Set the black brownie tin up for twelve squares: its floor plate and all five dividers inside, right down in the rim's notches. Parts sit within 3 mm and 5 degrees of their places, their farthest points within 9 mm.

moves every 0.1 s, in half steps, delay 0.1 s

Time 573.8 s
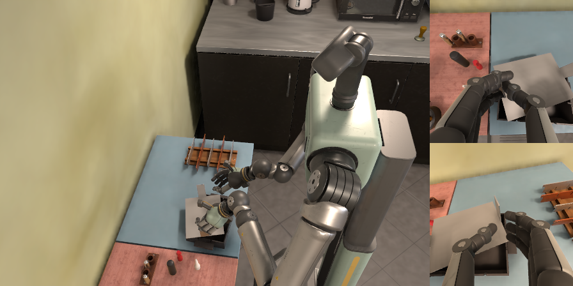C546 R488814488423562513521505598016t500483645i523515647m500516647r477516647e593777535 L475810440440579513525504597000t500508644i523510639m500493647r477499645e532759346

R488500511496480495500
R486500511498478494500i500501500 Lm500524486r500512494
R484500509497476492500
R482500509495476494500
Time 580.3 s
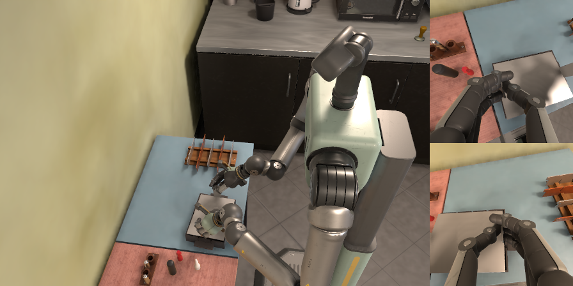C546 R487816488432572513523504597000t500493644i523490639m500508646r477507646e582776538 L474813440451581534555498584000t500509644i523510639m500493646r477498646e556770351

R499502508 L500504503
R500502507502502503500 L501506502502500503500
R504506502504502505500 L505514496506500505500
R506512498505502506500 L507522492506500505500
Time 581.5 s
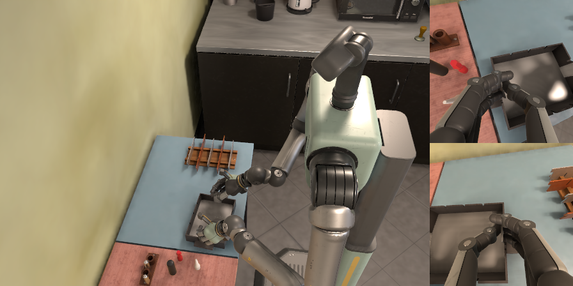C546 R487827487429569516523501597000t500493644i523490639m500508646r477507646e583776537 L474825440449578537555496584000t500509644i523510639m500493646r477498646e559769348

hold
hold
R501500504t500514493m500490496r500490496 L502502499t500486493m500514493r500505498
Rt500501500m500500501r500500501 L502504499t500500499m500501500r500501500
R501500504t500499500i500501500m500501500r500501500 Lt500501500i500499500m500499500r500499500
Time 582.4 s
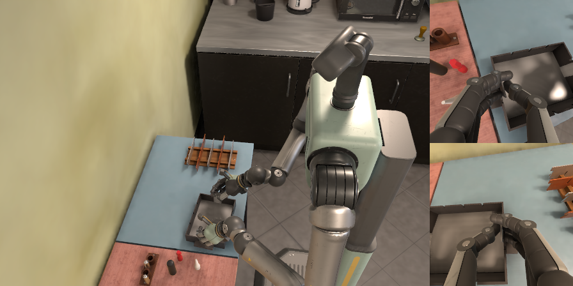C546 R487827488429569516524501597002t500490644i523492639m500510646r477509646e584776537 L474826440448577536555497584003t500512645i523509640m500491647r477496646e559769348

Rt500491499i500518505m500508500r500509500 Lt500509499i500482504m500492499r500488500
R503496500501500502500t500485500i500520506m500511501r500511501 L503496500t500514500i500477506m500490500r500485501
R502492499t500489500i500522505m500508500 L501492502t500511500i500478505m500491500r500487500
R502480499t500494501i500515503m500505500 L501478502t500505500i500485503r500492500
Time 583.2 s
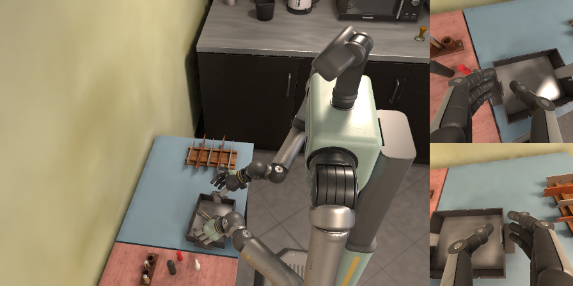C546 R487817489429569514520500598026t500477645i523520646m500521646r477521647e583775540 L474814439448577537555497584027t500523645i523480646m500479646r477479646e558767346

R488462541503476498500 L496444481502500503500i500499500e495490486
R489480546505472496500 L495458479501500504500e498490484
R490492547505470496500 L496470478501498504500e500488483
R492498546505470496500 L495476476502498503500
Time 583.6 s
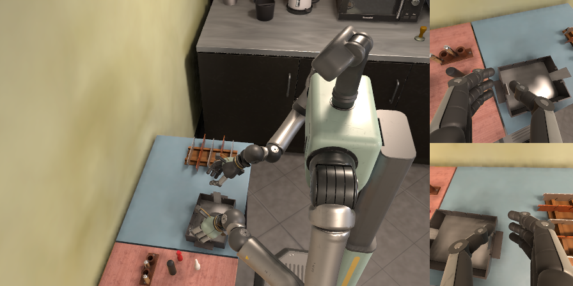C546 R483812499429570503501496600026t500478645i523520646m500521646r477521647e587764559 L473805434446575537554498584026t500523645i523479646m500479646r477479646e558765342

R492502546505468496500 L494478475502500503500
R490504550505466496500e508444561 L491478472502500506500
R487506557504464495500e492440560 L491478472502498506500
R487504560504464495500e485442554 L491476472502498506500
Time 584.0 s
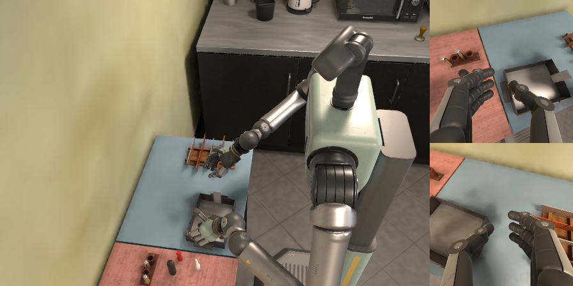C546 R480813509431572489476492597026t500478645i523520646m500521646r477521647e589753572 L470800428443573538554498584026t500523645i523479646m500479646r477479646e558761337

R487506560505464494500 L492474469502498506500
R486504558506462495500 L491474467
R484502559506462495500 L492474469504500505500
R485502561506462495500 L492474469504498505500
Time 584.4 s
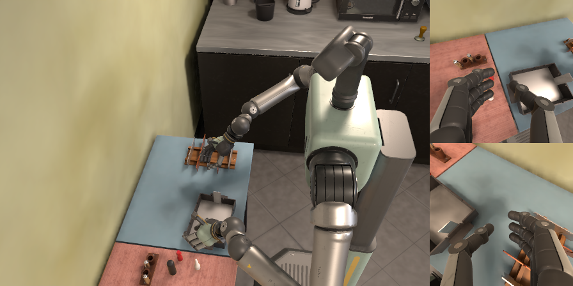C546 R477814522439575474450489586026t500478645i523520646m500521646r477521647e585742580 L468795422440570539553499585026t500523645i523479646m500479646r477479646e559756331

R484502559506464495500 L493474468502498506500
R484502559506464495500 L492474469502498506500
R484502559506462495500 L491474467502498506500
R483502557506464495500 L492476469502500506500
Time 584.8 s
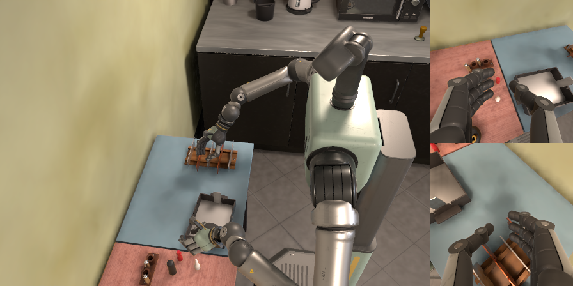C546 R474815535451578462427487568026t500478645i523520646m500521646r477521647e579737583 L466789415436567539552499586026t500523645i523479646m500479646r477479646e561751326

R483502557506464495500 L492476469502500506500e504468475
R484504556508464494500 L492474469502498506500
R484504556508464494500 L492472466502498506500
R485506554506466495500 L490470463504498505500
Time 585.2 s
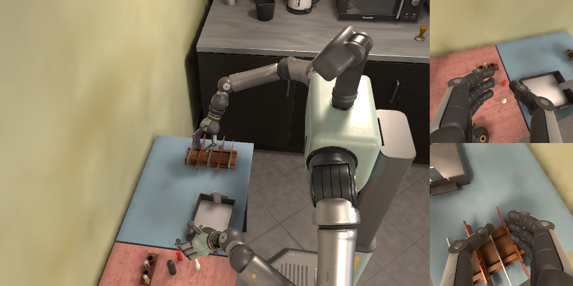C546 R470816548465582455411487545026t500478645i523520646m500521646r477521647e566735582 L464784408433563539551500586026t500523645i523479646m500479646r477479646e563744320

R487512547505470496500 L487468460505498506500
R490518537505474496500 L489468458503498508500
R492520526504482499500 L490470460503498508500
R496518515504490499500 L491472464502498506500
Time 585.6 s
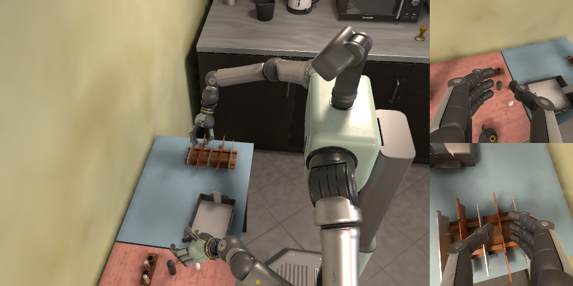C546 R467821557476584451404488526026t500478645i523520646m500521646r477521647e552733577 L460777398430559540550500587026t500523645i523479646m500479646r477479646e566737316

R502516509 L495478474501498504500
R501510504502498499500 L498486484e502486493
R503506500 L500492493501500502500e499492496
Le499498498
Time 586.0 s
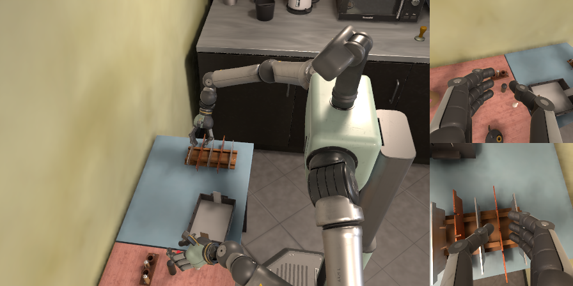C546 R467823557478585452404489524026t500478645i523520646m500521646r477521647e549733575 L459774395429557540549500587026t500523645i523479646m500479646r477479646e568733314

hold
hold
hold
R502508496502498499500t500502500i500498500m500498500r500498500
R500520493t500505500i500495500m500495500r500495500
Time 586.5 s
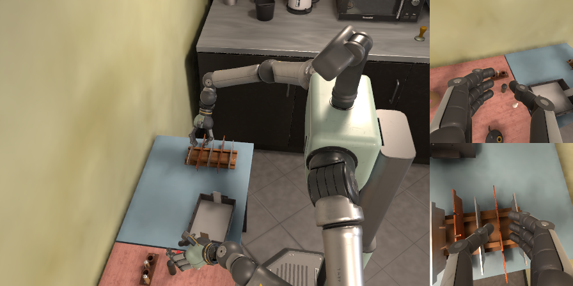C546 R467824557479585452403489523025t500478645i523520646m500521646r477521647e548733575 L459774395428557540549500587026t500523645i523479646m500479646r477479646e568733314

R500528493502498499500t500505500r500495500
R502534496502500499500t500505500i500495500m500495500r500495500
R503536500t500505500i500495500m500495500r500495500
R503534500t500505500i500495500m500495500r500495500
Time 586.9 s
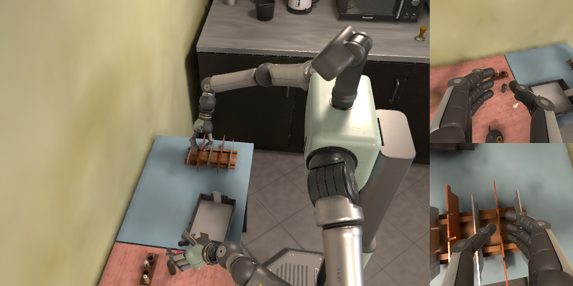C546 R467832557480586452403490523012t500484645i523514647m500514647r477514647e545736571 L459774395428557540549500587026t500523645i523479646m500479646r477479646e568733314

R503528500t500505500i500495500m500495500r500495500
R503522498t500505500i500495500m500495500r500495500
R502514499t500505500i500495500m500495500r500495500
R502506499t500505500i500495500m500495500r500494500
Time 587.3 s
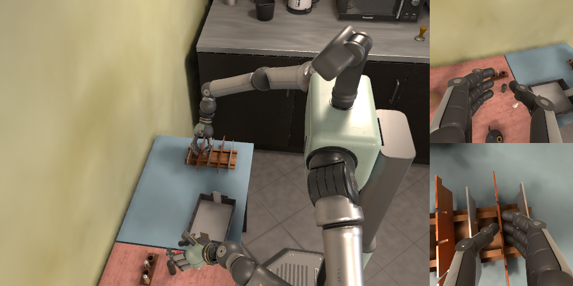C546 R467837557480586452403490523003t500489645i523509647m500509647r477509647e542737568 L459774395428557540549500587026t500523645i523479646m500479646r477479646e568733314

R503502500t500503500i500495500m500495500
Rt500511494i500494497m500495497r500495497
Rt500523487i500489494m500490494r500489494
Rt500531479i500484491m500485491r500484491
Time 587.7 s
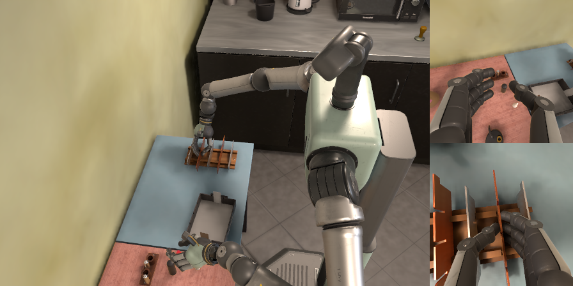C546 R467837557479586453403489523000t500491644i523507646m500507646r477507646e541737567 L459774395428557540549500587026t500523645i523479646m500479646r477479646e568733314

Rt500529481
Rt500529481i500484492m500485493r500484492
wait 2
R502480499
R502458499
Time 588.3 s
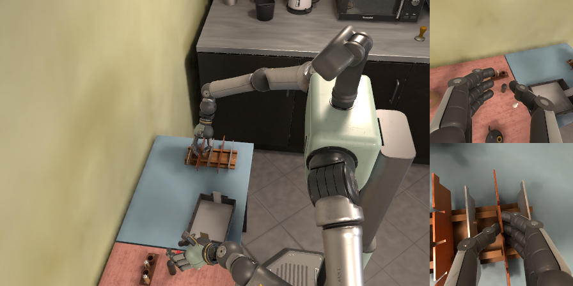C546 R467837557480586453403490523000t500492644i523506646m500506646r477506646e542737568 L459774395428557540549500587026t500523645i523479646m500479646r477479646e568733314

R503436498
R506424491
R508420474498500501500
R512426456e537480533
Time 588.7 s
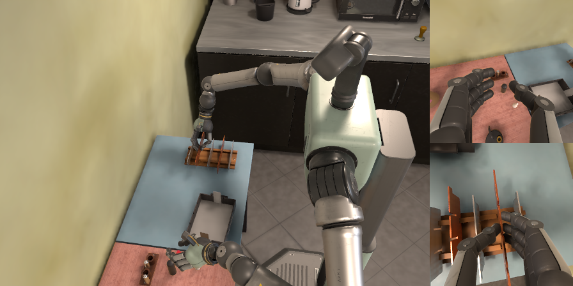C546 R467823555479586453403489523000t500492644i523506646m500506646r477506646e551733576 L459774395428557540549500587026t500523645i523479646m500479646r477479646e568733314

R517444435497502500500
R520462416497504500500
R522482402496504501500
R524494398
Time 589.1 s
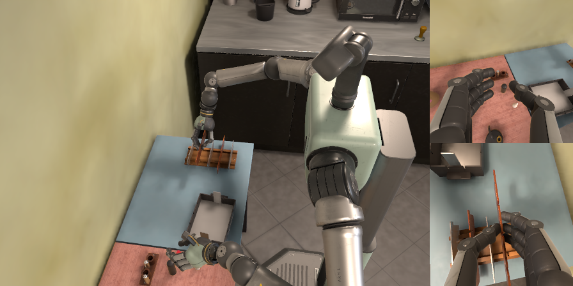C546 R471813540478585452404490525000t500492644i523506646m500506646r477506646e558734580 L459774395428557540549500587026t500523645i523479646m500479646r477479646e568734314

R524498395496504501500
R524500395
R524500395497504502500
R523500393497504502500
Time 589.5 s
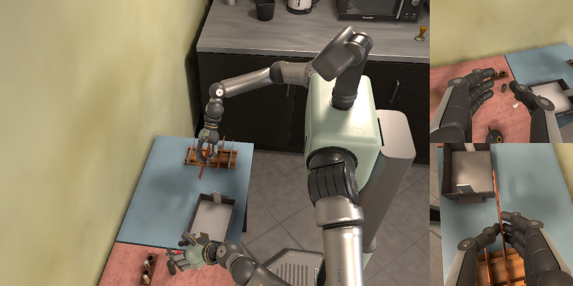C546 R476813514476584451405489529000t500492644i523506646m500506646r477506646e561740577 L459774395428557540549500587026t500523645i523479646m500479646r477479646e568734314

R520500396497504500500
R517500393497502500500
R509500394498502501500e473530463
R501502394498502501500
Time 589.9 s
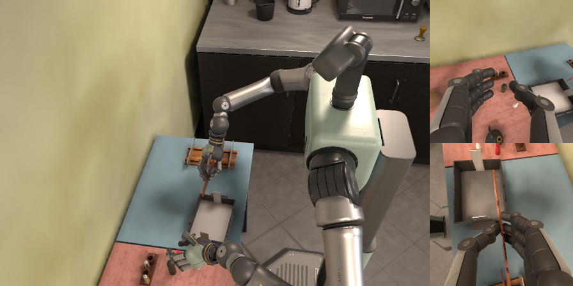C546 R479813493475583450405490531000t500492644i523506646m500506646r477506646e558747570 L459774395428557540549500587026t500523645i523479646m500479646r477479646e568733314

R492502399
R487504402497500500500
R484512415
R487524432
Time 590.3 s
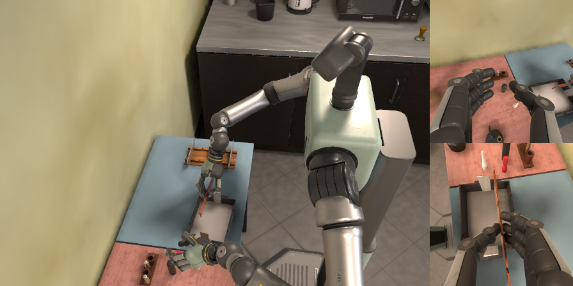C546 R477814471475582449406490532000t500492644i523506646m500506646r477506646e549754558 L459774395428557540549500587026t500523645i523479646m500479646r477479646e568733314

R492532456
R496534478 L504498502
R500526493t500528482i500483491
R503518500
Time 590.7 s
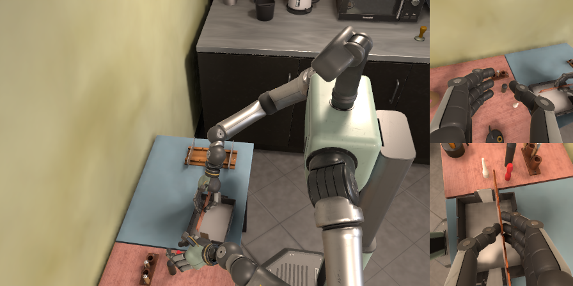C546 R475821463475582449406491532000t500492644i523506646m500506646r477506646e547757551 L459774395429557540549500587026t500523645i523479646m500479646r477479646e568734314

R503508500
R503500500501500502500
hold
hold
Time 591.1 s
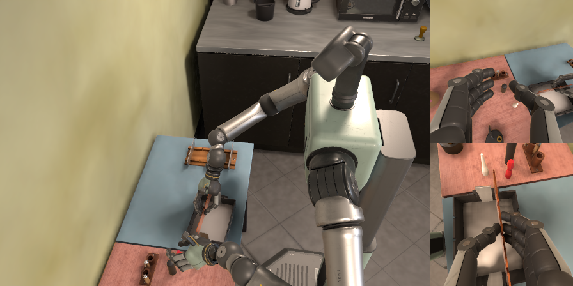C546 R475823462474582449406490532000t500492644i523506646m500506646r477506646e548758551 L459774395429557540549500587026t500523645i523479646m500479646r477479646e568734314

hold
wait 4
R502506503500502500500
R505514504501504502500
R505522504
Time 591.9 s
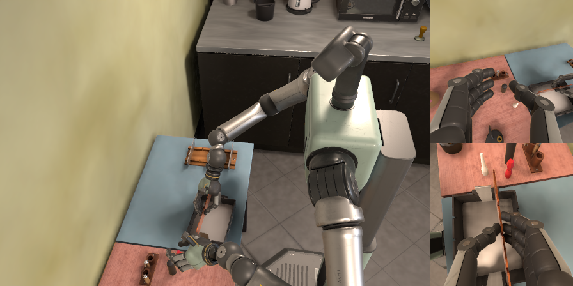C546 R475824463474582450406490533000t500492644i523506646m500506646r477506646e549759551 L459774395428557540549500587026t500523645i523479646m500479646r477479646e568734314

R502526503
R502522503
R504512505503500500500
R502512503507500500500
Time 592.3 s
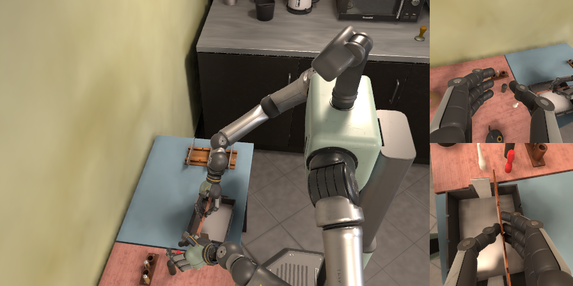C546 R475829463473583451406489533000t500492644i523506646m500506646r477506646e550760550 L459774395428557540549500587026t500523645i523479646m500479646r477479646e568734314

R502514499509500498500e483496490
R502520499506500498500
R500520500504500499500
R503520500
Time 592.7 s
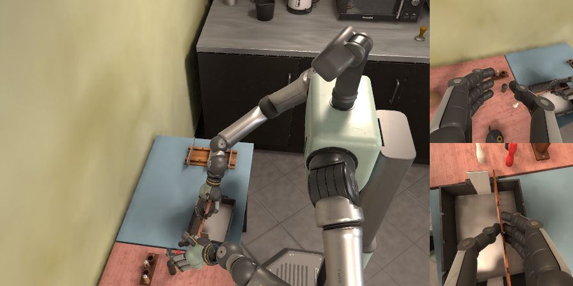C546 R475833463474585455406488533000t500492644i523506646m500506646r477506646e547760548 L459774395428557540549500587026t500523645i523479646m500479647r477479646e568734314

R503516500
R504512502
R501506502
R501502502
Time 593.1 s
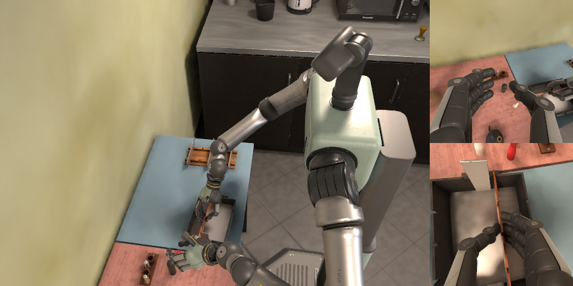C546 R475837463474586456406488532000t500492644i523506646m500506646r477506646e547761547 L459774395428557540549500587026t500523645i523479646m500479646r477479646e568734314

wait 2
R504500502t500515492i500491496m500492497r500491496
R504502502t500501500i500499500m500499500r500499500
Rt500499500i500501500m500501500r500501500
R501502502
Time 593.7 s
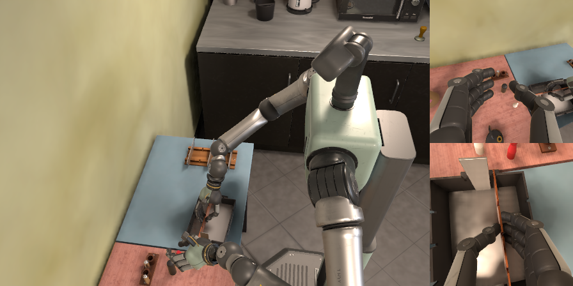C546 R475837463474586455406488532000t500490645i523507647m500508646r477508647e548761547 L459774395428557540549500587026t500523645i523479646m500479646r477479646e568734314

Rt500500499i500501499m500501499r500501499
Rt500499500
Rt500495500i500505500m500505500r500505500
Rt500490500i500510500m500509500r500510500
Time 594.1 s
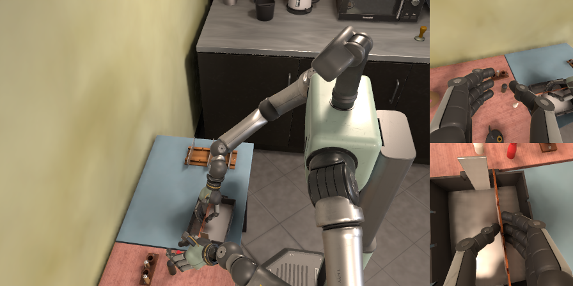C546 R475838463474586456406488532003t500488644i523509646m500509646r477509646e548761547 L459774395428557540549500587026t500523645i523479646m500479646r477479646e568734314

R504496502t500487500i500512501m500511501r500512501
R504492502t500491501
R501478502
R501460502t500499500
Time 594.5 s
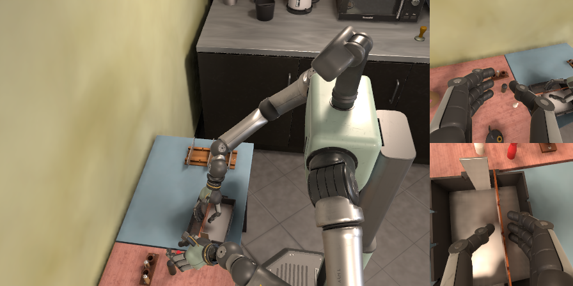C546 R475836463474586456406488532024t500478645i523520647m500519646r477520647e548760547 L459774395428557540549500587026t500523645i523479646m500479646r477479646e568734314

R501440504
R504428509m500501500
R507426522
R508434541
